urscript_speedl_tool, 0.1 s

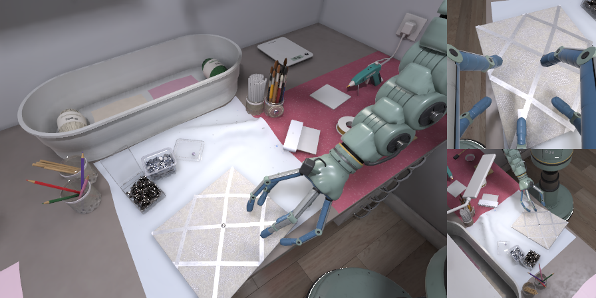R 82 509 208, -66 70 -29, 29 59 76, 92, tips 0 -52 191, 50 -16 192, 31 42 192, -31 42 192, -49 -16 191. Camera 567, -3 77 64, 100 4 0

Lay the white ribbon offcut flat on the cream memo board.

speedl(in_tool([0.000, 0.000, 0.000, 0.00, 0.00, 0.00]), a=5)
rq_move(126)
set_thumb([0.000, 0.000, 0.000])
set_index([0.000, 0.000, 0.000])
set_middle([0.000, 0.000, 0.000])
set_ring([0.000, 0.000, 0.000])
set_little([0.000, 0.000, 0.000])
